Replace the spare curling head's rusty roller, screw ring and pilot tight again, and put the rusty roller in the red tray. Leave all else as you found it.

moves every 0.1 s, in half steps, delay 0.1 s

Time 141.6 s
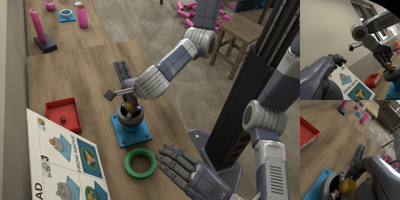C549 R496660383500600500463500593028t514525624i524568625m505568625r489543556l478542551e552621420 L528643318448565555558574466096t515526614i521379615m504379616r487379612l471382592e589632350

Rt501508499i500497500m500496499
Rt499500500i501500500m500501500
R501498503500498500500t500498500i500502500m500502500
Rt500498500i500503500m500503500
R501500503500482500500t500497500i499504500m500504500
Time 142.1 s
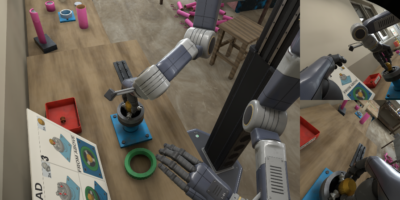C549 R496660383500600500463500593033t514522624i524570625m505570625r489543556l478542551e551621420 L529643318448565555558574466096t515526614i521379615m504379616r487379612l471382592e589632350

R501500503500462500500t500496500i500504500m500505500r500499502l500499501
R503500503500436500500r500498506l501498505
R501498503498412499500t501498500i500502500m501502500r500499505l500498504
R501498503500398500500r501498504l501498504
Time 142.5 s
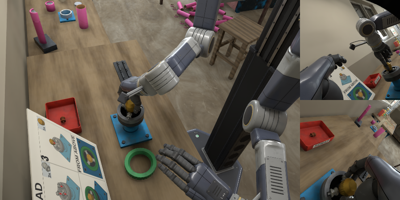C549 R496660382500600500432500573041t514519624i524574625m505575625r490541559l478540554e553625426 L529643318448565555558574466096t515526614i521379615m504379616r487379612l471382592e589632350

R501500503500394500500r500499505l501499504
R503500503500394500500l501499504
R503500503500394500500r500501503l500500503
R501500503500396500500r500500502
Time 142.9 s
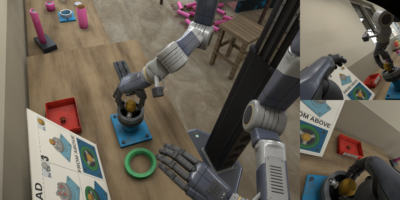C549 R496660383500600501400500503042t515518624i524575625m506575625r490540565l479539559e558631446 L529643318448565555558574466096t515526614i521379615m504379616r487379612l471382592e589632350

R501498503497402501500r500500501
R499498502497406501500
R499500502498406499500l501500500
R499500502498406499500
